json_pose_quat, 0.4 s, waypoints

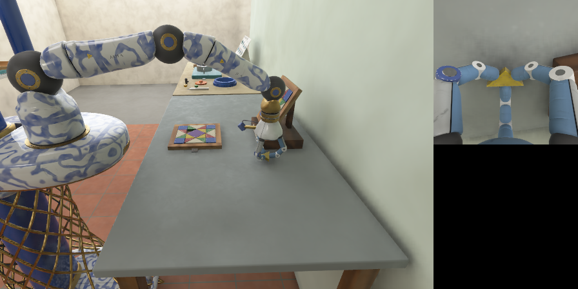R 684 110 15, 1 4 -100, 67 74 4, 21, tips 0 -19 132, 15 9 132, -17 9 132. Base. Camera 505 -609 470, 1 87 -49, 100 -1 -1
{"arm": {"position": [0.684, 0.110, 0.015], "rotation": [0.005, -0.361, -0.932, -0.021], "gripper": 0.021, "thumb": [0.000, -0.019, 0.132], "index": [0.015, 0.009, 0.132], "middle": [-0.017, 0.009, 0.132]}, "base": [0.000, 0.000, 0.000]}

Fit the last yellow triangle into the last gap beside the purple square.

{"arm": {"position": [0.624, 0.095, 0.044], "rotation": [0.005, -0.409, -0.912, -0.020], "gripper": 0.006, "thumb": [0.000, -0.018, 0.131], "index": [0.013, 0.007, 0.130], "middle": [-0.014, 0.008, 0.131]}}
